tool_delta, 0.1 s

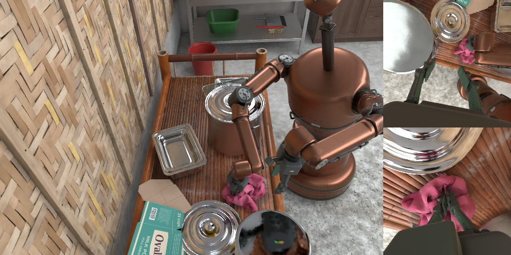R 101 1424 939, -8 98 18, -79 -17 59, 3. L 244 1047 734, -15 98 10, 3 -10 99, 70. Camera 1468, -6 70 71, 100 8 0

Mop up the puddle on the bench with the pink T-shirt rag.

R506501508500501500497 L500500500
